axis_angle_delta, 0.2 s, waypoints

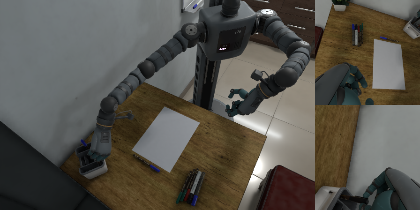R 490 -689 898, 2 -64 -77, 99 11 -6, 3, tips 15 32 124, 16 57 125, 6 44 66, -10 41 59, -21 40 53. L 428 -141 994, -73 -37 -57, -68 42 60, 12, tips 18 -27 107, 18 -66 108, 6 -43 74, -10 -40 66, -22 -39 59. Camera 885 -458 1656, -61 6 -79, 20 98 -8

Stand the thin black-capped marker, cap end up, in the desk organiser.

right position: -0.1 0.1 0.0; gripper: 0.0; thumb: 0.0 0.6 -0.2; index: 0.1 -0.5 -0.2; middle: 0.0 0.0 0.1; ring: 0.0 0.0 0.1; little: 0.0 0.0 0.0
left position: 0.0 0.0 0.0; rotation: 0.33 -0.26 0.91 0.1; gripper: 1.3; thumb: 0.0 0.0 0.0; index: 0.0 0.0 0.0; middle: 0.0 0.0 0.0; ring: 0.0 0.0 0.0; little: 0.0 0.0 0.0
